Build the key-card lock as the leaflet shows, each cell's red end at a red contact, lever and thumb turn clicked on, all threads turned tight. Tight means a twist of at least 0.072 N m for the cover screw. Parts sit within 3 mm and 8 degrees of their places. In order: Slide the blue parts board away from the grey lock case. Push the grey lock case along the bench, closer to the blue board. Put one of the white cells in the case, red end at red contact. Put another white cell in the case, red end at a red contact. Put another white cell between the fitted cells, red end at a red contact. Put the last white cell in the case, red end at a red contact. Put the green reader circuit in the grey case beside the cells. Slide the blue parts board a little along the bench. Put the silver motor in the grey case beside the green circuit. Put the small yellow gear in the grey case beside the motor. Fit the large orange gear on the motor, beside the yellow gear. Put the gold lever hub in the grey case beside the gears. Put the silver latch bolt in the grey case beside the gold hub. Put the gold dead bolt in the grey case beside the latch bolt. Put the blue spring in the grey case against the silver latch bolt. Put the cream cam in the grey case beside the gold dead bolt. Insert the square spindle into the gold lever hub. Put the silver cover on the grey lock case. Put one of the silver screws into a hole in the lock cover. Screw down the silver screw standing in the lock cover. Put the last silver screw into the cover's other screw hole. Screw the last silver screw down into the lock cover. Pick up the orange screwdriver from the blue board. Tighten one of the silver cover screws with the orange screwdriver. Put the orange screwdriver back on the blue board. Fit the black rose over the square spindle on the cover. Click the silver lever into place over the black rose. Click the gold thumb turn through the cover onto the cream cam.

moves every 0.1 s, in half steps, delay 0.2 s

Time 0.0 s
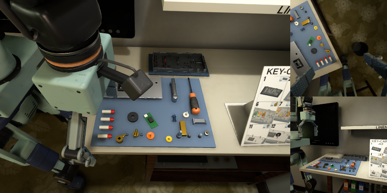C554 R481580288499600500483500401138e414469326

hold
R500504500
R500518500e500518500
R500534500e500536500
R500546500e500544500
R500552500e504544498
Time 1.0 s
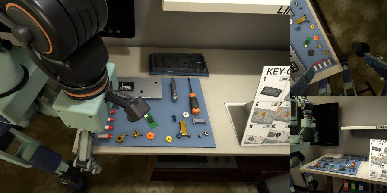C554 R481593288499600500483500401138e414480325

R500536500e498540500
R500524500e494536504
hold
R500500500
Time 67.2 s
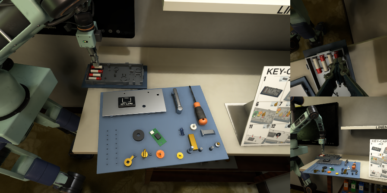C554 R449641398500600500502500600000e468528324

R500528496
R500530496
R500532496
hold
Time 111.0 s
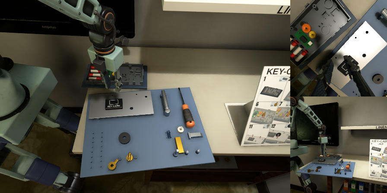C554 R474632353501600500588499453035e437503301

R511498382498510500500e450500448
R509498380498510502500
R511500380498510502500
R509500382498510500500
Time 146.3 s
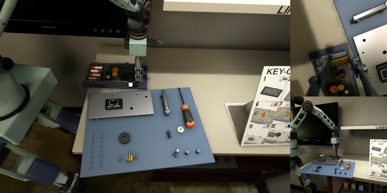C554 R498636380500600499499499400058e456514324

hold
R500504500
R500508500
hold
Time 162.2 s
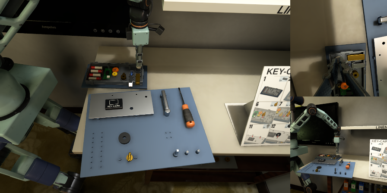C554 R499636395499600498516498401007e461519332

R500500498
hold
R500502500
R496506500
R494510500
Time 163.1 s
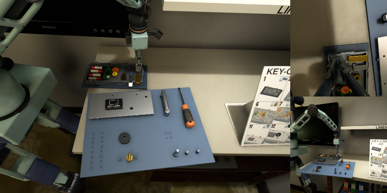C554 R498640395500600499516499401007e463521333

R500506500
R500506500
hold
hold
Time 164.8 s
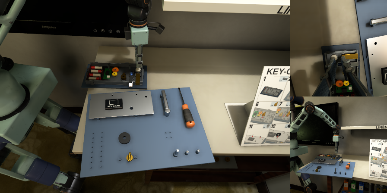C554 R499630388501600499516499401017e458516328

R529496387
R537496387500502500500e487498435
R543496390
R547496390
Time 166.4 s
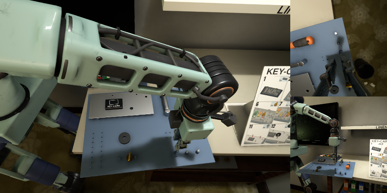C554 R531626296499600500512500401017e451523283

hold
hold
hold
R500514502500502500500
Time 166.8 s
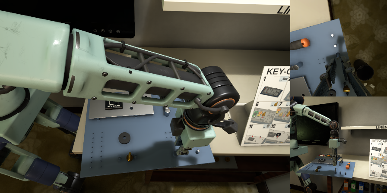C554 R532629294499600500512500401017e453526281

R500528504
R500540504
R500542502
R500532502
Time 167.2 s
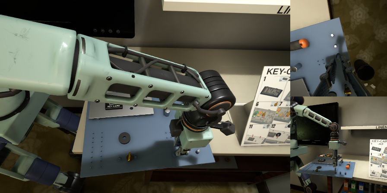C554 R532633295499600500511500401017e453527282

R500516502
R498506500
hold
hold
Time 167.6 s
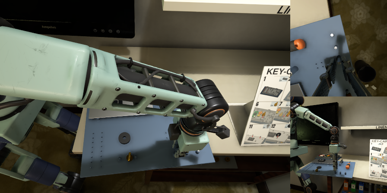C554 R532639295499600500511500401017e456530281

R500500500500500500489
hold
hold
hold
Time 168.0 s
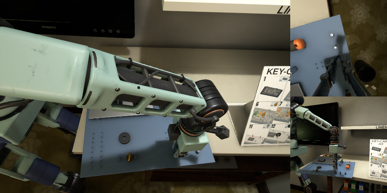C554 R532639295499600500511500401013e455530281

hold
hold
R500476500
R498454504
R487462521500502500500
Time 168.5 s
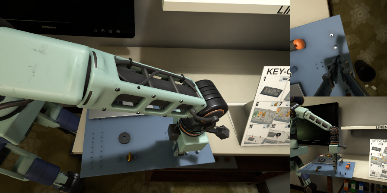C554 R532639295499600500511500401007e455530281

R476482543e486476511
R463492573500502500500e485468521
R448492594e485460533
R442492606500504500500e484458541
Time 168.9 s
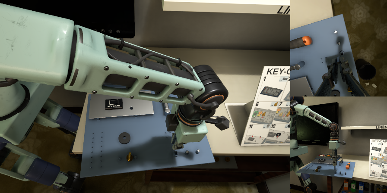C554 R529632300499600500510500400007e452524283

R440494606e486462545
R440494606500504502500e488466548
R440492606e490470548
R439492608502504502500e490472550
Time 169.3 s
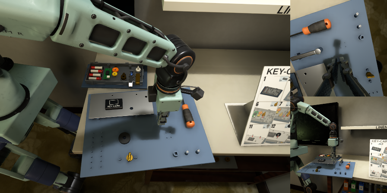C554 R517631322500600499507499400007e449515292

R437494610e492476552
R439494608500504500500e494480552
R442494606
R439492608502502502500
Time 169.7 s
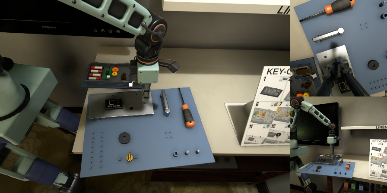C554 R504629346500600499505499400007e446509304

R440494606502504502500
R446494594
R455496580502502500500
R472508551
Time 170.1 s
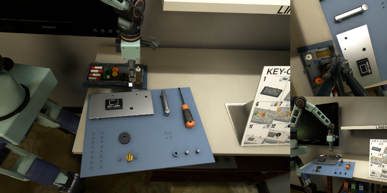C554 R491628369500600499502499400007e445505317

R485520525e517512513
R496518508
R500506502
hold
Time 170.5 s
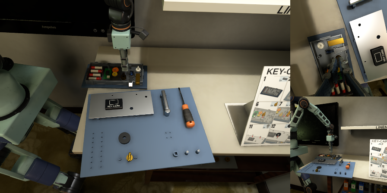C554 R484630381500600499501499400007e447506324

hold
R494504500
R486508501502500498500
R486508501
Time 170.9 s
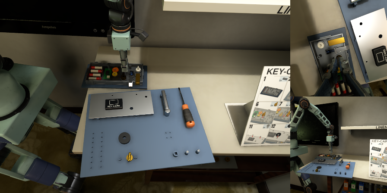C554 R484630382500600499501499400007e447506323

R490508500
R496506500
R498504500
R498506500
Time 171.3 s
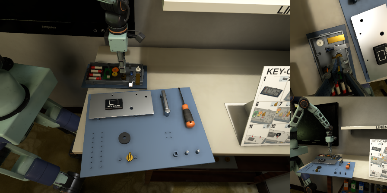C554 R481632382501600500501500400007e447505324

R500508500
R500506500
hold
hold
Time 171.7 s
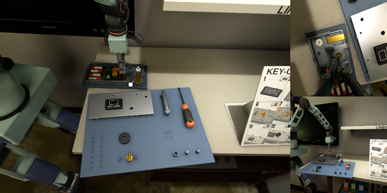C554 R481634382501600500501500400007e447506324

hold
R500512500
R500522500
R500520500
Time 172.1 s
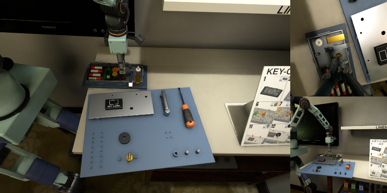C554 R481634382501600500501500400007e447506324

R500510500
R500504500
hold
hold
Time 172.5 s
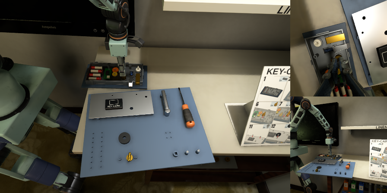C554 R481638382501600500501500400007e449508326

R500502500500500500507
hold
hold
hold
hold
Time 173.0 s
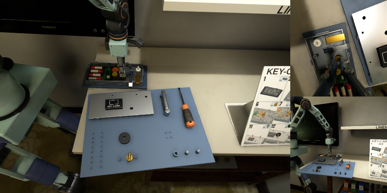C554 R481638382501600500501500400015e449508326

hold
R500474500
R500448496500500500540
R499446482500498500540
R499460464500496502540e469480467
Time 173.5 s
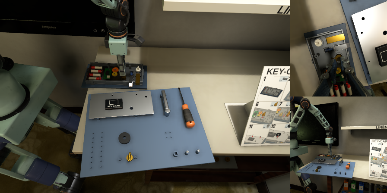C554 R481634382501600500501500400014e448507325

R497482436500496502500e470484457
R496500410500494502500e464484452
R494508394498492502500e462484452
R495508390498492500500e462486452
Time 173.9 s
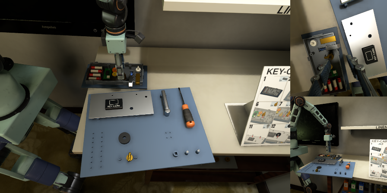C554 R480627371500600500504500400056e440502318

R494508406498492500500e466490461
R495508424498494502500
R498516454498496502500
R499526478
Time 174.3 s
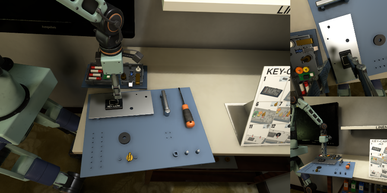C554 R479629349500600500510500400055e432499308

R500520494
hold
hold
R500514500
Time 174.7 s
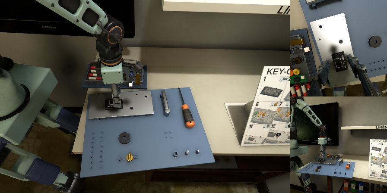C554 R479633344499600500511500401055e433500305

R502528500
R502538500500502498500
R502540500
R500532500
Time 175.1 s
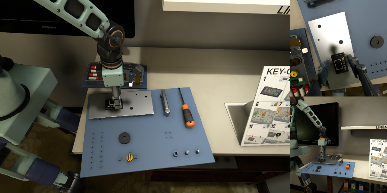C554 R479637344499600499511499401055e435501306

R500518500
hold
R500502500
R500500500500500500481
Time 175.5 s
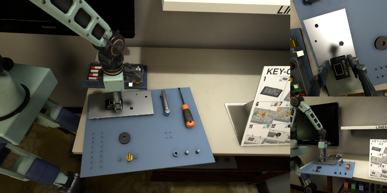C554 R479643344500600499510499401055e440504307

R500500500
hold
hold
hold
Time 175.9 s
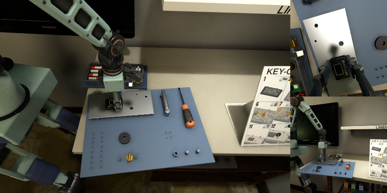C554 R479643344500600499510499401046e441504307

hold
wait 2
R500484500
R500468504
R493466516500502500500
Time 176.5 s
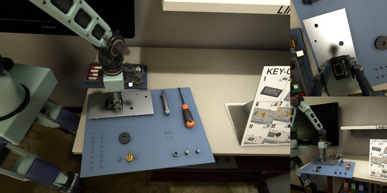C554 R479643344500600499510499401045e440504307

R489472534500504500500
R480468559500506500500
R473462579500508500500e487486533
R468458589500510500500
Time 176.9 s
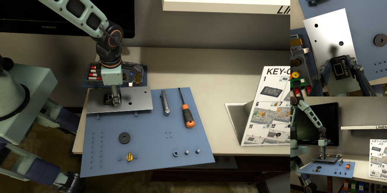C554 R478637348500600499508499400045e436501309

R470458589502510500500
R473466577502508500500
R480480555
R491504532502502502500
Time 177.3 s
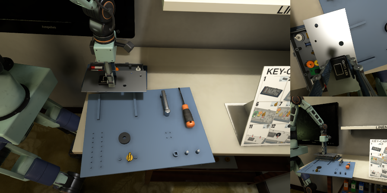C554 R471628367500600499501499400045e432497317

R498524510
R500522502
R498506500
hold
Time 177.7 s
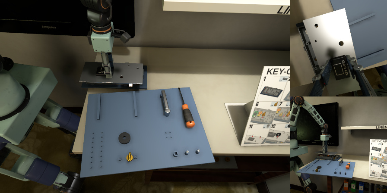C554 R469628375499600499499499400045e435498321

hold
R501498522498500498500
R500498544
R498502554
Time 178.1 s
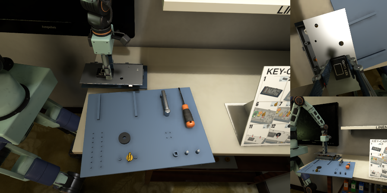C554 R468629375500600499499499400045e435499322

R500504550e527516523
R499506534e521514515
R499506518
R500504506
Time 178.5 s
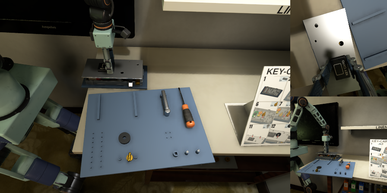C554 R468630385500600498499498400045e440501328

R502502500
R500504498
R500506500
hold
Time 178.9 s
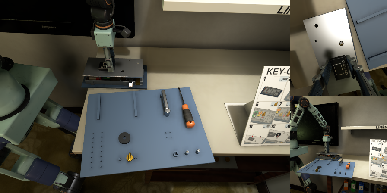C554 R469632387501600499499499400045e442503329

hold
hold
R498506500
R498516498
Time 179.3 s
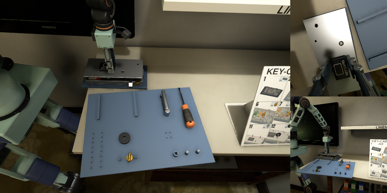C554 R469633387501600498499498400045e443503329

R498518500
R500514500
R500510500
R500508500
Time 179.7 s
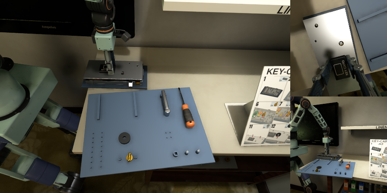C554 R468636387501600499499499400045e444504330

R502506498
R504506498
R502506502
R498506504
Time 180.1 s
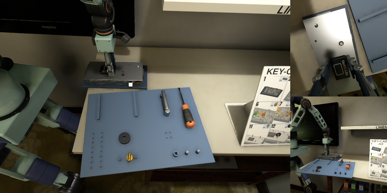C554 R469638387502600499499499400045e445505331

R494506504
R492506502
R494506496
R496506492
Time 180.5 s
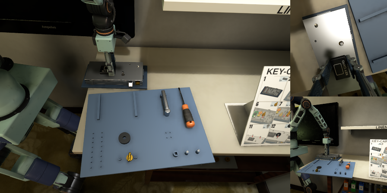C554 R469638388501600499499499400045e445505331

R500506492
R504506492498500500500
R502506496
R500506498
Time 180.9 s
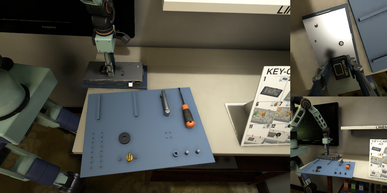C554 R468638387501600500499500400045e445505331

hold
R500508498
hold
hold
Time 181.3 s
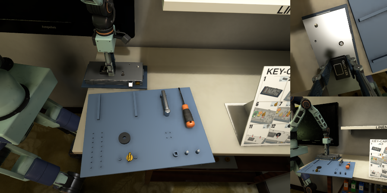C554 R468638387501600499499499400045e445505331

R500502498
R500496498
hold
R500500502
R500504506
R498506506
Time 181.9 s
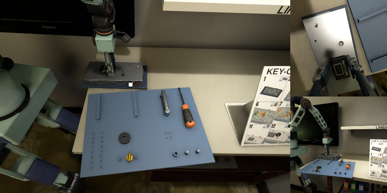C554 R468637387501600498499498400045e445505331

R496506502
R494506498
R496506494
R498506490
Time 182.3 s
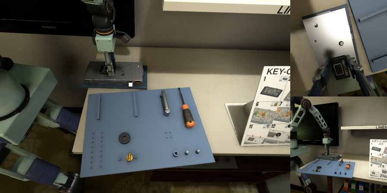C554 R468638388501600499499499400045e445505332

R504506492
R506506496
R506506500
R504506504
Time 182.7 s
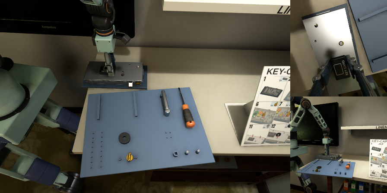C554 R468638387501600500499500400045e445505331

R498504502
R494502500
R494504498e504502494
hold
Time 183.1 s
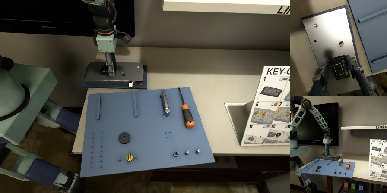C554 R469638387501600498498498400045e446505332

hold
hold
R498494500
R496488500
